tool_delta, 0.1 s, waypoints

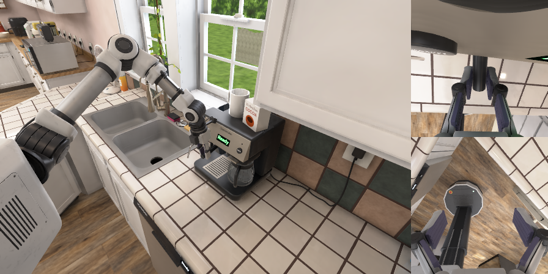R 22 388 -51, 0 100 0, -5 0 -100, 96. L 3 591 721, 19 98 6, 75 -10 -66, 20. Camera 786, 1 57 82, 100 -1 0

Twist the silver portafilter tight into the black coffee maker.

R500501500500500500500 L497486498498499511480
